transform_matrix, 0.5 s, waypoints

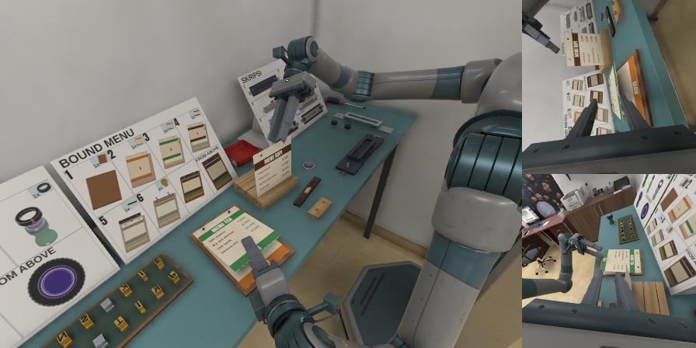R 506 255 1076, -23 76 -60, 90 -8 -44, 28. L 399 495 926, 84 -45 -28, -30 4 -95, 54. Base. Camera 124 747 1454, 53 -57 -63, -77 -64 -5
right matrix: 0.381 0.896 -0.226 0.506 0.640 -0.080 0.765 0.255 0.667 -0.436 -0.604 1.076; gripper: 0.028
left matrix: -0.443 -0.300 0.845 0.399 -0.891 0.038 -0.453 0.495 0.104 -0.953 -0.284 0.926; gripper: 0.054
base: 0.000 0.000 0.000

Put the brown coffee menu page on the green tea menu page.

right matrix: 0.137 0.988 0.066 0.517 0.629 -0.138 0.765 0.142 0.765 -0.064 -0.640 1.040
left matrix: -0.540 0.252 0.803 0.414 -0.832 -0.014 -0.555 0.462 -0.129 -0.968 0.217 1.031; gripper: 0.035
